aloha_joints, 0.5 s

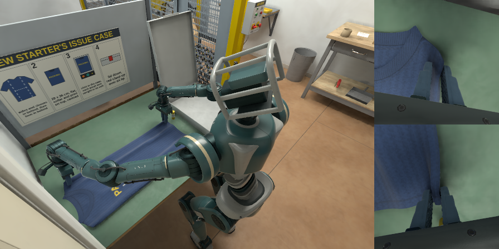R joints 83 -8 -97 37 -84 83 -53, 556 42 32, -8 4 -100, 99 14 -8, 14. L joints 65 57 -56 38 60 -89 74, 467 653 34, -10 18 -98, 99 12 -8, 15. Torso joints 346. Base. Camera -257 502 907, 56 -44 -70, -61 -79 2
[1.141, 1.003, -0.975, 0.664, 1.046, -1.551, 1.295, 0.14, 1.454, -0.140, -1.684, 0.654, -1.474, 1.447, -0.918, 0.13, 0.346, 0.000, 0.000, 0.000]

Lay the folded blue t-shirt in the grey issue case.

[1.130, 1.024, -0.954, 0.706, 1.058, -1.520, 1.316, 0.26, 1.472, -0.125, -1.691, 0.692, -1.496, 1.414, -0.894, 0.26, 0.346, 0.000, 0.000, 0.000]
